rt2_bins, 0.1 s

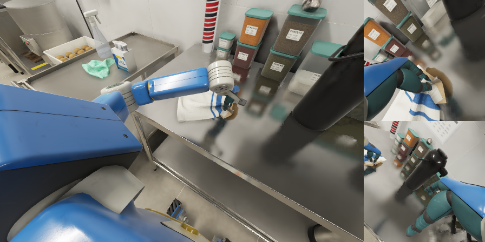R 438 -251 1157, 0 0 -100, 99 17 0, 96, tips 15 -12 123, 21 106 124, 4 106 125. L 587 144 877, 0 0 -100, -100 5 0, 0, tips 15 -39 126, 22 -52 126, 4 -51 125. Base. Head 35 51. Camera 114 43 1327, 52 36 -78, 57 -82 0

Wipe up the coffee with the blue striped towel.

0 128 128 128 128 128 128 0 128 128 128 128 128 128 128 128 128 131 124 128 128 128 128 255 128 128 128 128 128 128 128 128 128 128 128 128 128 128
